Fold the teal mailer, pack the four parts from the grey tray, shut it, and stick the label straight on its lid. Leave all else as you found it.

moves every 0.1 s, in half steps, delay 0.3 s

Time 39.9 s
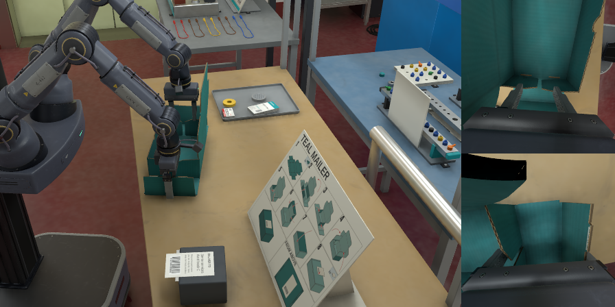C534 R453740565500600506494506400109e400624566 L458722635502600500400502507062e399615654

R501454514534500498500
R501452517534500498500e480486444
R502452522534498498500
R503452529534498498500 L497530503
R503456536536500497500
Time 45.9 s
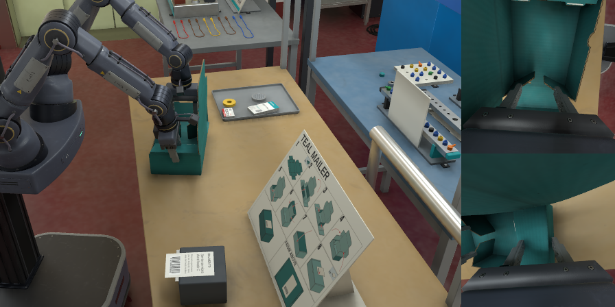C534 R456724585516596522496523403054e390614568 L459723635501600500400501507066e399616654

R513548497479502474490
R511540488474500475483
R510530490472498479500
R504518486
R501514486492500496490
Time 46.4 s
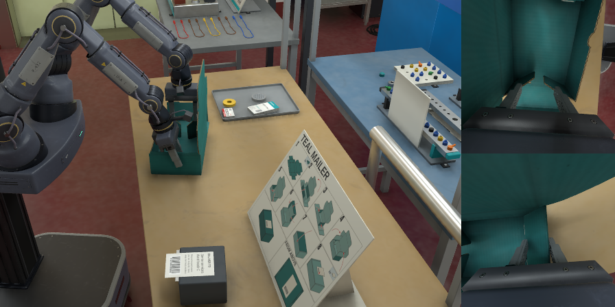C534 R459733583535594498495500400034e389618586 L459723635501600500400501507066e400616654

R500512487497502500490
R501510492497502500490
R499506493506500498490
R499502493515500496490
R500502490510502497490
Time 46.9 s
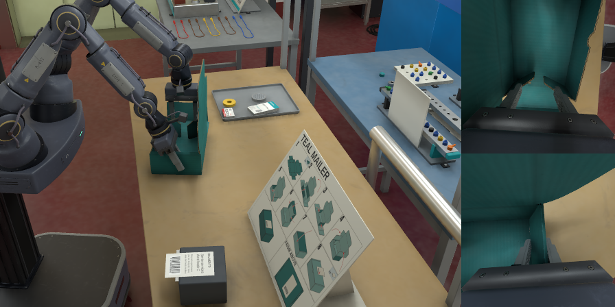C534 R460735581542590491496492400026e389619591 L459723635501600500400501507066e400616654

R500502490502502499490
R499502493497502500491
R499502493497500500492
R499502493498500501492
R499502496498500501492
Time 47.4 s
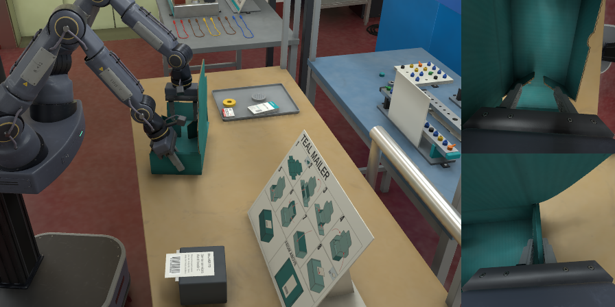C534 R460735581544590499496501400016e390617582 L459723635501600500400501507066e399616654

R499502496498500501493
R499500496498500501494
R499500498500500500494
R499500498499500498494
hold
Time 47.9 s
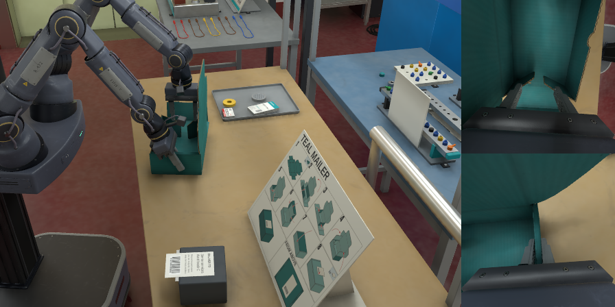C534 R460735580544590499496500400011e390617582 L459723635501600500400501507066e399616654

hold
R500500500500500500500
hold
hold
hold
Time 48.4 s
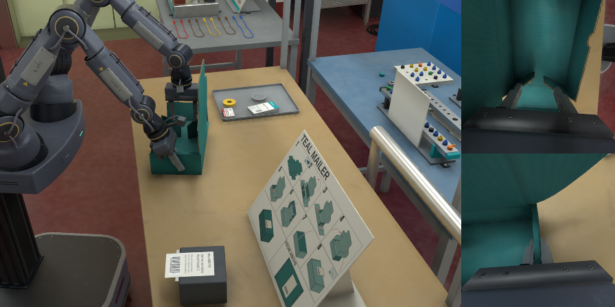C534 R460735580544590498496500400009e390617582 L459723635501600500400501507066e399616654

hold
hold
hold
R498502501500500500507
R500510500
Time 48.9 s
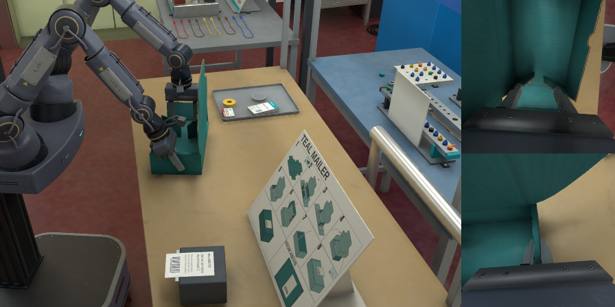C534 R460735580544590498496500400009e390617582 L459723635501600500400501507066e399616654

R499522498
R499532498
R499542498
R499552498
R497554497
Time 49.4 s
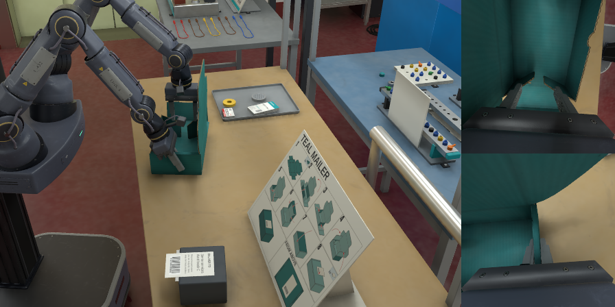C534 R460735580544590498495500400009e391618582 L459723635501600500400501507066e400616654

R497548497
hold
hold
R500540497
hold
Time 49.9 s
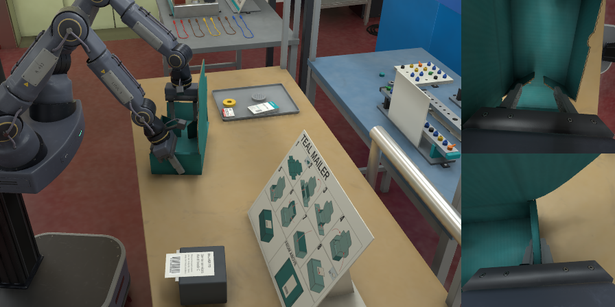C534 R460738580543590498495500400009e393619582 L459723635501600500400501507066e400616654

hold
R500542497
R500544497
hold
hold
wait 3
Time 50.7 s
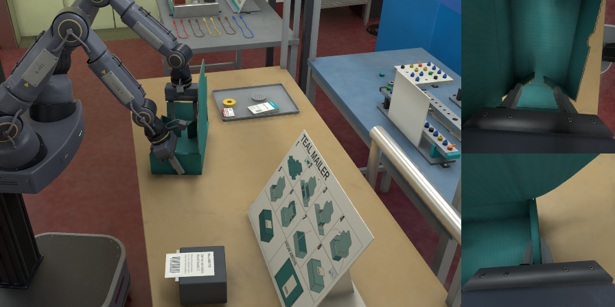C534 R459738580542591498495500400009e393620582 L459723635501600500400501507066e400616654

hold
R502544496
hold
hold
hold
hold
hold
R503544497
R503546497
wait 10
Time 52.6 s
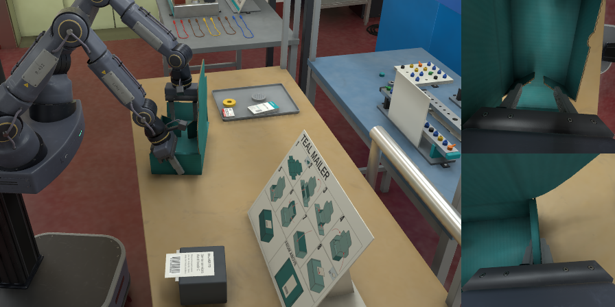C534 R459738580541591498495500400009e393620582 L458723635501600500400501507065e400616654

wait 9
R504502499500500500500
hold
hold
hold
R500500500500500500500
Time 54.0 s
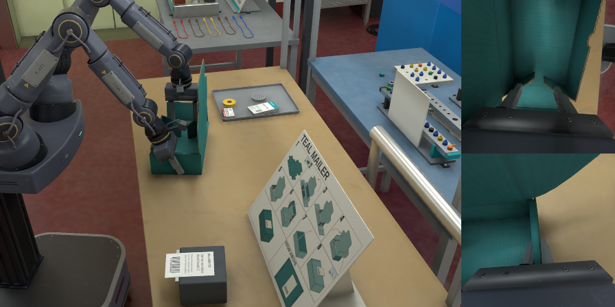C534 R459738580539592498495500400009e392619581 L459723635501600500400501506065e399616654

hold
hold
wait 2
R502524496498500494500
R503544495494500489510
R501546492492500491504
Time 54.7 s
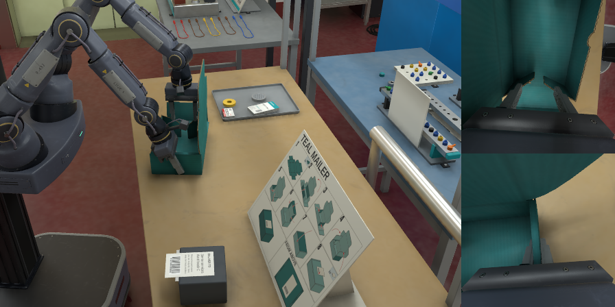C534 R459738580539592498496500400009e392619581 L459723635501600500400501506065e399616654

R498546491491500495500
hold
hold
hold
R501542494
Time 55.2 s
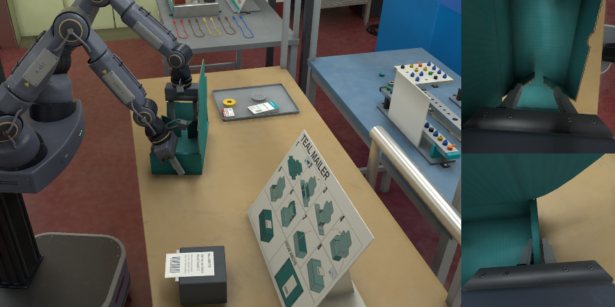C534 R460738580541591496496498400019e393620583 L459723635501600500400501506065e400616654

hold
hold
R501544494
hold
R501546494
R501548494
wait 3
R501536494
R501524494
R502514496497502490500
R502506496 L494526499500502503505
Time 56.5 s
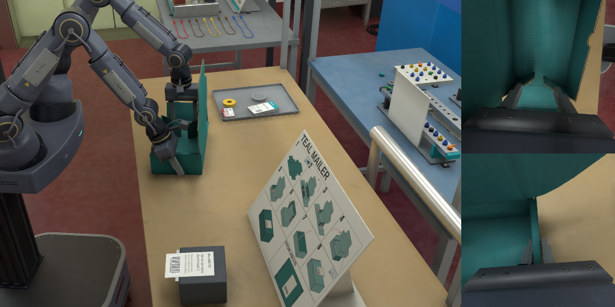C534 R459739580540592496497497400014e393620584 L459723635501600500400501506065e400616654

R500506497 L494524499
R500508497 L494522499
L494520499
hold
hold
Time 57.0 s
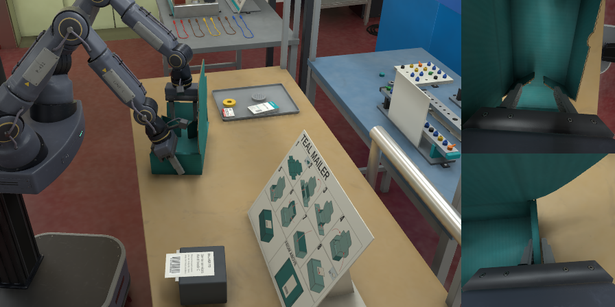C534 R460738579541591495496497400014e392620585 L459723635501600500400501507066e399616654

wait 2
R497502497
R497494500
R497492500 L494518508
L494518512
hold
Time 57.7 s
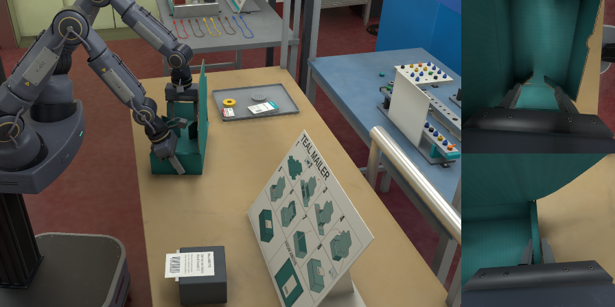C534 R460737579543590495496496400014e391619585 L459723634501600499400501507069e399616654

L494518512
hold
hold
R497508500500500500500
R498516501503500500500
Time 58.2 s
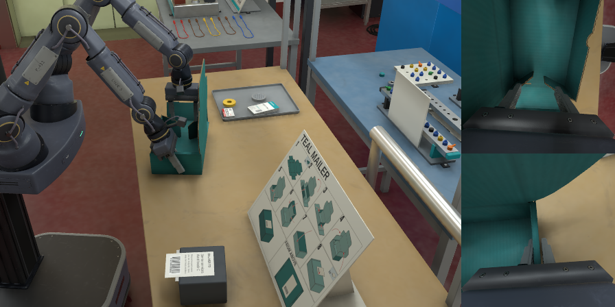C534 R460736579544590495496496400014e390619586 L459723634501600499400501508069e399616655

L493516513
L494516515
L494516518
L494516518
hold
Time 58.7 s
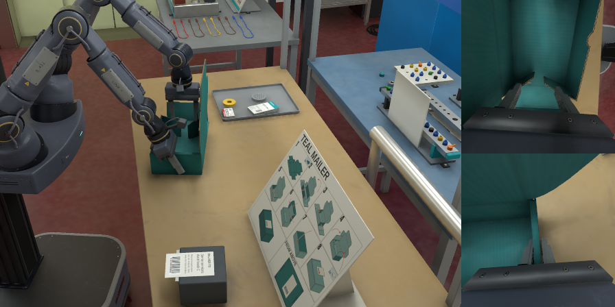C534 R460737580543590496496497400013e391619585 L459722635501600499400501508069e399616655

hold
hold
R500508500500500497497
hold
hold
R499508498499500498497
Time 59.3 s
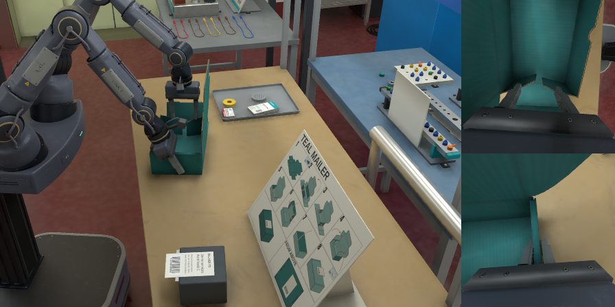C534 R460737580543590496496497400013e391619585 L459722637501600499400501508069e399616656

hold
hold
R500510497
R500518497
R499526496
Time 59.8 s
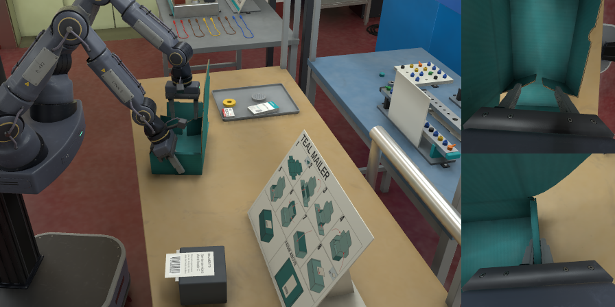C534 R460737580543590497496498400009e391619584 L459722637501600499400501508069e399616656

R499536496 L495518507
R499542496
R499542496
hold
hold
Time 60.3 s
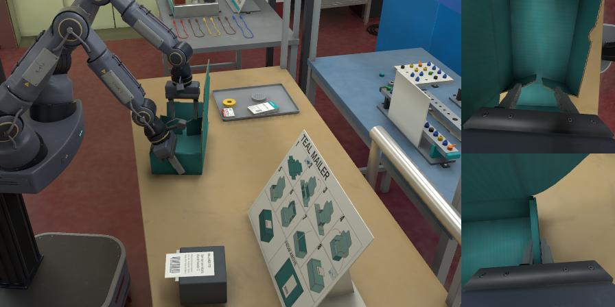C534 R460738580543590497496499400010e392620583 L459722637501600499400501507069e400616656

hold
hold
hold
hold
R501536494496500495495 L487488516501494502507
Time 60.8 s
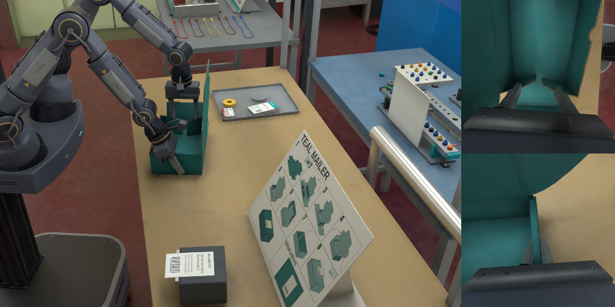C534 R460738580542591497496499400009e393620583 L459722637501600499400501507069e400616656

R501536494496500495495 L480460526501484502515
R502534496498500494495 L477452532497462497500
L476468530495442497518
R502532496 L476482530492430496500
R502530496499500496500 L479488528492428496505
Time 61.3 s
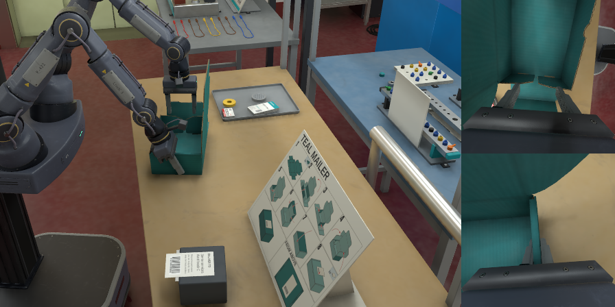C534 R459738580542591497496499400009e392620583 L455716641501600499400501494084e394611659

L490490526493430501500
R502528496 L501492523494430505504e491496492
R502528496501500494500 L511496520494432508500e504506486
R502526496 L518496516493432511503e515510487
L521496516492430512500e520512489
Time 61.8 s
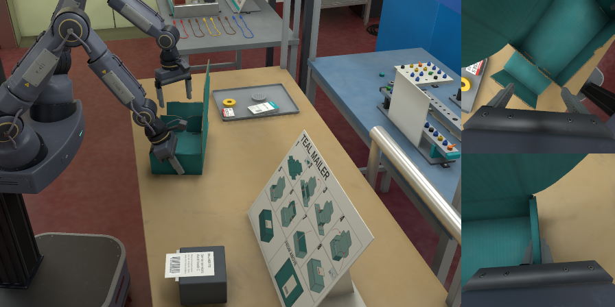C534 R459738580542591497496499400009e392620583 L451713649505600494424499435101e387607661

R502524496 L523498515492432512504
R500522497501500494500 L523498515492432512500
L520496515493436511500
L512498508495460507500
hold
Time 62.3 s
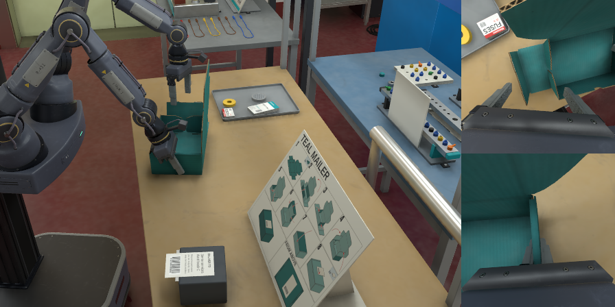C534 R459738580542591498496500400009e392620582 L456712653500599489471489405108e390609659

L499500498500498500500
hold
hold
hold
hold
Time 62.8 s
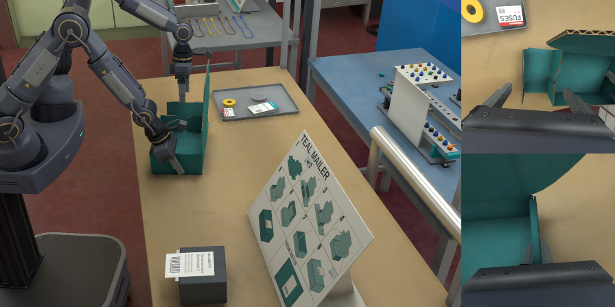C534 R459738580542591498496500400009e392619581 L458712655499599486496486401108e393611658

L500500497
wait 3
L499526498
L499552496503500500500
L499556486506498501500
R502522499 L500548474507498499500
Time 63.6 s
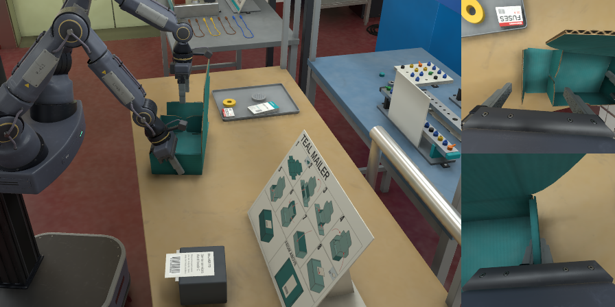C534 R459738580541591498496500400009e392619581 L458712655500599486496486401108e393611658

L498548476507500499500
L497558484507500499500
R500522500 L499564493507500499500
L499564496e529534476
L500554497504500499500e525530483
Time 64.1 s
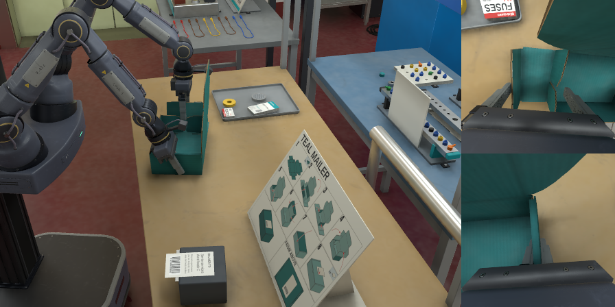C534 R459738580541591498496500400009e392619582 L458728650499600491497491400108e400617651

L499540496e517522489
L497520487e508512491
L498502478497500500500e501502492
L496486480487500500500
L499466486476500502500
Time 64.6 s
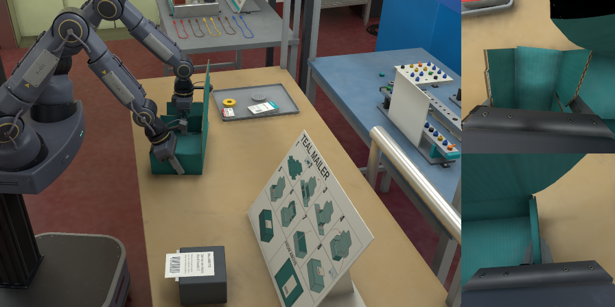C534 R459738580541591498496500400009e392619582 L458740650500600495497495400108e406624648

L497454487468500502500
L499450486466500502500
L498450481464500501500
L498448478464500501500
L496450470462502500500
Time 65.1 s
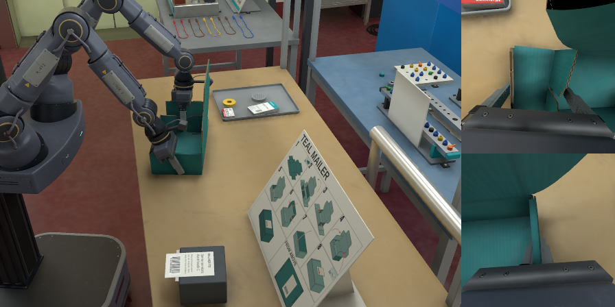C534 R459738580541591498496500400009e392619582 L458734648499598480497480402109e404621655

L497456464463502502500
L498470476476500502500
L500486487
hold
L500498497499500498500
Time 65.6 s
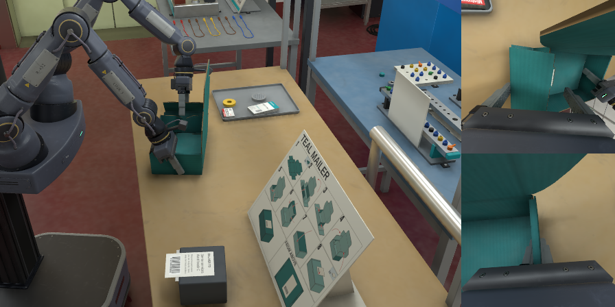C534 R459738580541591498496500400009e392619582 L458722643498588452497452412108e401618670

hold
L499500498
hold
L498494488496500501500
L497488474490500500488
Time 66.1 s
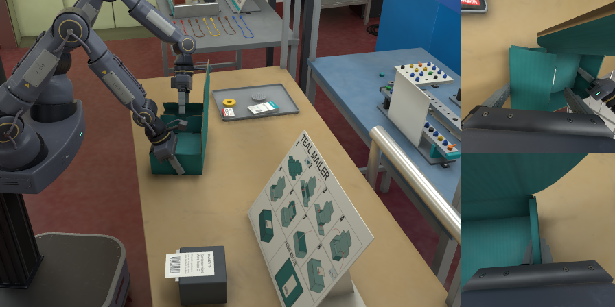C534 R459738580541591498496500400009e393619581 L458721642498587450497450413108e401617672

L498482466484500500500
L497482464480500501471
L499486470483500501500
L498494476
L499498483
hold
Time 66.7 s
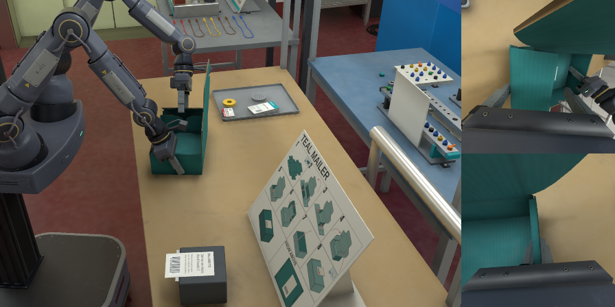C534 R459738580541591498496500400009e393619581 L457718636498581441497441419099e401618674

L499500498
hold
L499500498498500501491
L500506500507498496500
L501516502519496492482
L501520502530494489500
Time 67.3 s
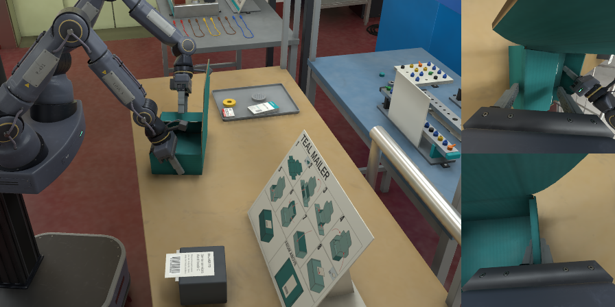C534 R459738580541591498496500400009e393619581 L457718634498579439497439421080e401618674

L503522503532494489479
L504520502531496488500
L503520497533496486497e485488435
L504518499534496488500
L504516499534496488497
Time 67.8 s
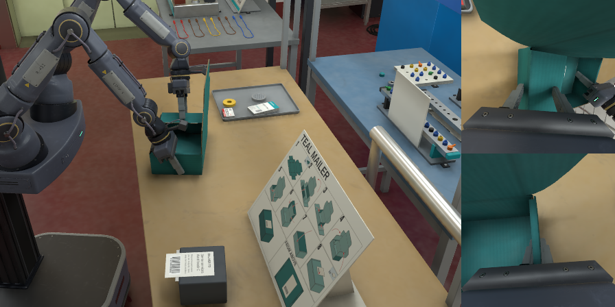C534 R459738580541591498496500400009e393619582 L458722635506590457497457410059e399615667

L506522501531496485500
L507530499529498479493
L510536502524498475500
L513540500520498474483
L513540507521498472500
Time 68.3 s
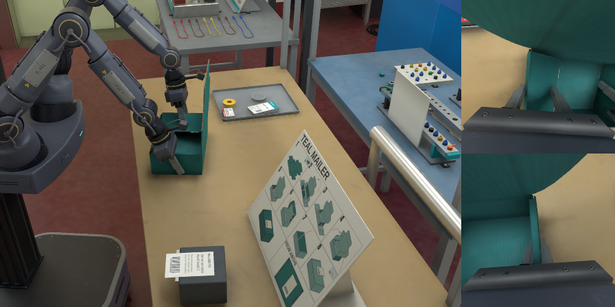C534 R459738580541591498496500400009e393619582 L459727635519597485496486401048e395613649

L509530505524500475500
L506522511522502482500
L503516513512500493490
L502512512504500499490
L499508506502498499490
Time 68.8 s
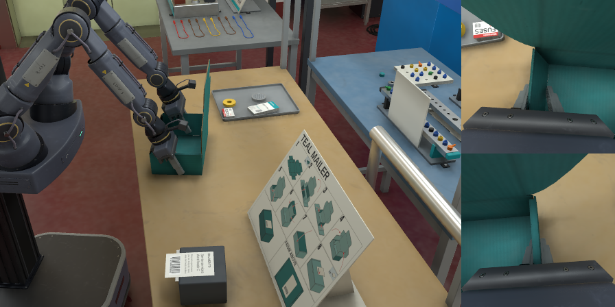C534 R459738580541591498495500400009e393620582 L462734638542591506496509401032e392618630

L501506504502498499490
L500504500503498500490
L500504500504498499490
L500504500504498499491
L500502500499498498492
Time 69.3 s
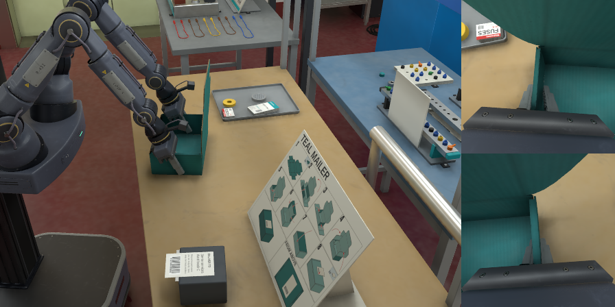C534 R459738580541591498495500400009e393619582 L463735639542590506495508400018e393618631

L500500500490498498492
L498500501489498496493
L500502503496498498495
L500500500502500499495
L500498500502500499495
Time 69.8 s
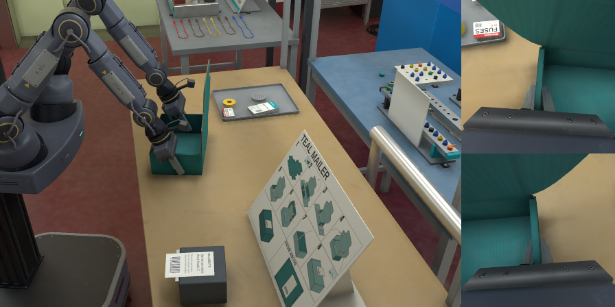C534 R459738580541591498495500400009e393619582 L463735640543590498496500400010e396616641

hold
hold
L500508500499498498507
L501518502
L501528502
